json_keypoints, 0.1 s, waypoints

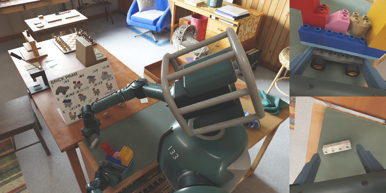R 527 -353 61, 0 0 -100, -36 -93 0, 75. L 368 -193 39, -31 -84 -44, -94 34 1, 95. Base. Camera 169 450 1055, 6 -77 -64, -100 -7 -1
{"right": {"points": [526.9, -353.6, 180.9, 544.3, -309.0, 61.2, 510.1, -397.3, 60.7]}, "left": {"points": [405.4, -91.5, 91.4, 314.2, -173.0, 39.3, 422.0, -212.3, 38.4]}, "base": [0.0, 0.0, 0.000]}

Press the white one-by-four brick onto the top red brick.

{"right": {"points": [526.9, -353.9, 178.1, 544.7, -309.2, 58.4, 510.3, -397.4, 57.8]}, "left": {"points": [404.8, -90.9, 88.9, 320.0, -174.5, 35.3, 417.0, -209.3, 35.2]}, "base": [0.1, 0.1, 0.000]}
